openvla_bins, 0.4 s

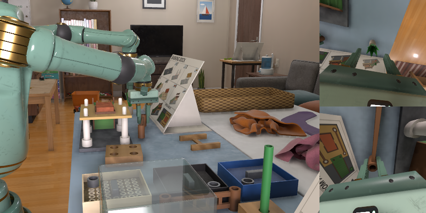R -65 54 1304, -1 98 22, -95 6 -31, 22. L -135 -86 1491, -1 98 22, -19 -21 96, 66. Base. Camera 360, 0 -98 -21

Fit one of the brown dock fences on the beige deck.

128 74 116 128 128 128 0 128 128 128 128 128 128 152 128 128 128
